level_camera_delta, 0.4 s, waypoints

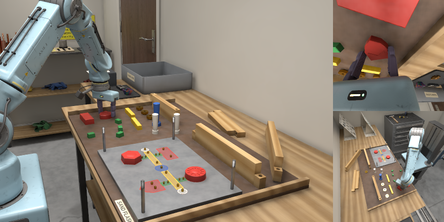R -253 416 1230, 0 100 1, -85 0 53, 54. Base. Camera 445, 0 32 95, 100 -1 0

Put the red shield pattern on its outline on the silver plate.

R500500499499501501485 B500500500
